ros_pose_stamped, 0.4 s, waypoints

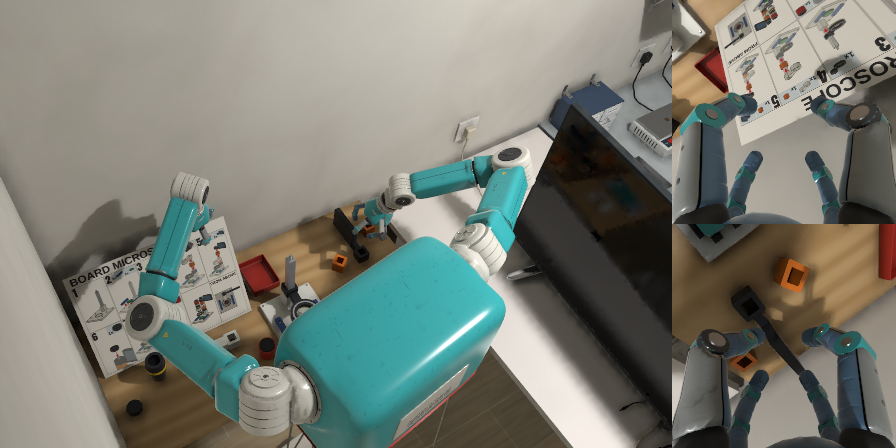R 422 -342 900, 33 22 -92, 93 6 35, 50, tips 0 -32 123, 31 0 123, 0 31 123, -31 0 123. L 572 113 1087, 24 -8 -97, -9 99 -10, 67, tips 0 40 123, 40 0 123, 0 -40 123, -40 0 123. Base. Camera -352 557 2414, 43 -44 -79, -64 -77 8
right_pose: {position: {x: 0.4221, y: -0.3425, z: 0.8997}, orientation: {x: 0.656, y: 0.727, z: 0.196, w: 0.051}}
right_gripper: {position: 0.0496}
right_thumb: {thumb_x: 0.0000, thumb_y: -0.0320, thumb_z: 0.1228}
right_index: {index_x: 0.0305, index_y: 0.0000, index_z: 0.1228}
right_middle: {middle_x: 0.0000, middle_y: 0.0310, middle_z: 0.1227}
right_ring: {ring_x: -0.0307, ring_y: 0.0000, ring_z: 0.1229}
left_pose: {position: {x: 0.5715, y: 0.1131, z: 1.0866}, orientation: {x: -0.050, y: 0.990, z: -0.046, w: 0.121}}
left_gripper: {position: 0.0671}
left_thumb: {thumb_x: 0.0000, thumb_y: 0.0403, thumb_z: 0.1230}
left_index: {index_x: 0.0404, index_y: 0.0000, index_z: 0.1231}
left_middle: {middle_x: 0.0000, middle_y: -0.0401, middle_z: 0.1230}
left_ring: {ring_x: -0.0400, ring_y: 0.0000, ring_z: 0.1229}
base: {forward: 0.0000, left: 0.0000, turn_left: 0.000}

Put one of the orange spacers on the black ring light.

right_pose: {position: {x: 0.4551, y: -0.4350, z: 0.8477}, orientation: {x: 0.722, y: 0.626, z: 0.294, w: 0.023}}
right_gripper: {position: 0.0518}
right_thumb: {thumb_x: 0.0000, thumb_y: -0.0328, thumb_z: 0.1230}
right_index: {index_x: 0.0325, index_y: 0.0000, index_z: 0.1231}
right_middle: {middle_x: 0.0000, middle_y: 0.0329, middle_z: 0.1229}
right_ring: {ring_x: -0.0324, ring_y: 0.0000, ring_z: 0.1233}
left_pose: {position: {x: 0.5718, y: 0.1131, z: 1.0869}, orientation: {x: -0.050, y: 0.990, z: -0.046, w: 0.121}}
left_gripper: {position: 0.0674}
left_thumb: {thumb_x: 0.0000, thumb_y: 0.0406, thumb_z: 0.1230}
left_index: {index_x: 0.0407, index_y: 0.0000, index_z: 0.1232}
left_middle: {middle_x: 0.0000, middle_y: -0.0404, middle_z: 0.1230}
left_ring: {ring_x: -0.0403, ring_y: 0.0000, ring_z: 0.1229}
base: {forward: -0.0002, left: 0.0000, turn_left: 0.000}
